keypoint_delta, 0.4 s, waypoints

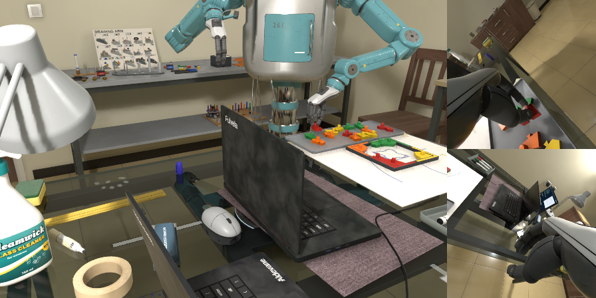R -13 179 1293, 0 100 0, 9 0 -100, 31, tips 15 24 124, 24 70 125, 6 70 125. L 342 413 1305, 0 100 0, 93 0 36, 1, tips 15 -35 124, 16 -59 125, 6 -44 71. Base. Camera 469, 0 37 93, 100 1 0

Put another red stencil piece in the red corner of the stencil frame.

R500500500500500505500500496t500500500i500500500m500500500 L544468446493499503506499498t501497499i500503499m500500500 B500500500
